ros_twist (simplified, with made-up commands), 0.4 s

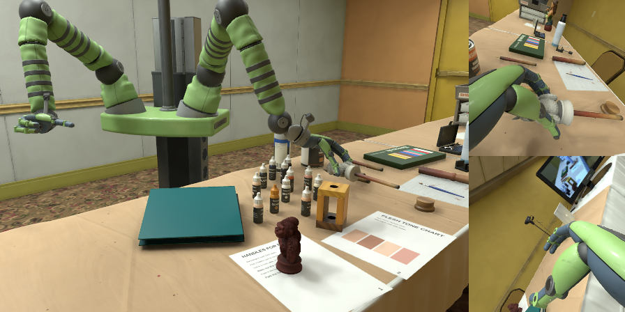R 675 -38 225, 33 95 -3, 94 -32 9, 87, tips 15 -11 144, 23 91 144, 6 92 144. L 370 773 67, 34 63 -70, 88 -47 0, 61, tips 13 -4 146, 23 -81 144, 6 -81 144. Camera 1541 720 424, -93 -24 -27, -25 97 0

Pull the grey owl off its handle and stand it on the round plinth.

right_twist: {linear: {x: -0.028, y: 0.196, z: -0.018}, angular: {x: -0.49, y: 0.22, z: 0.15}}
right_gripper: {position: 0.061}
right_thumb: {thumb_x: 0.000, thumb_y: 0.014, thumb_z: 0.003}
right_index: {index_x: 0.000, index_y: -0.037, index_z: 0.000}
right_middle: {middle_x: 0.000, middle_y: -0.037, middle_z: 0.000}
left_twist: {linear: {x: 0.060, y: -0.023, z: 0.130}, angular: {x: 0.27, y: 0.10, z: -0.66}}
left_gripper: {position: 0.047}
left_thumb: {thumb_x: 0.004, thumb_y: 0.000, thumb_z: 0.001}
left_index: {index_x: 0.000, index_y: 0.000, index_z: 0.000}
left_middle: {middle_x: 0.000, middle_y: 0.000, middle_z: 0.000}
